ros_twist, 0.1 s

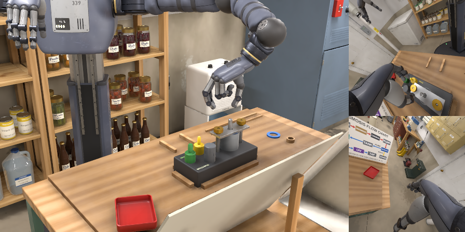R 507 -5 1224, 0 0 -100, 100 0 0, 96, tips 15 -12 123, 21 106 124, 4 106 125, -13 107 122, -28 104 102. L 503 472 1044, 0 -1 -100, -2 100 -1, 43, tips 16 -20 124, 23 -78 125, 6 -79 124, -10 -40 65, -21 -40 58. Base. Camera 1510 294 1445, -92 4 -40, 4 100 0

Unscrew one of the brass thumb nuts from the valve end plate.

right_twist: {linear: {x: 0.000, y: 0.000, z: 0.000}, angular: {x: 0.00, y: 0.00, z: 0.00}}
right_gripper: {position: 0.096}
right_thumb: {thumb_x: 0.000, thumb_y: 0.000, thumb_z: 0.000}
right_index: {index_x: 0.000, index_y: 0.000, index_z: 0.000}
right_middle: {middle_x: 0.000, middle_y: 0.000, middle_z: 0.000}
right_ring: {ring_x: 0.000, ring_y: 0.000, ring_z: 0.000}
right_little: {little_x: 0.000, little_y: 0.000, little_z: 0.000}
left_twist: {linear: {x: 0.034, y: -0.037, z: -0.085}, angular: {x: -0.05, y: 0.06, z: -1.30}}
left_gripper: {position: 0.046}
left_thumb: {thumb_x: -0.016, thumb_y: 0.163, thumb_z: 0.015}
left_index: {index_x: 0.007, index_y: -0.081, index_z: 0.007}
left_middle: {middle_x: 0.000, middle_y: -0.082, middle_z: 0.014}
left_ring: {ring_x: 0.000, ring_y: 0.000, ring_z: 0.015}
left_little: {little_x: -0.001, little_y: -0.005, little_z: 0.014}
cmd_vel: {linear: {x: 0.000, y: 0.000}, angular: {z: 0.00}}
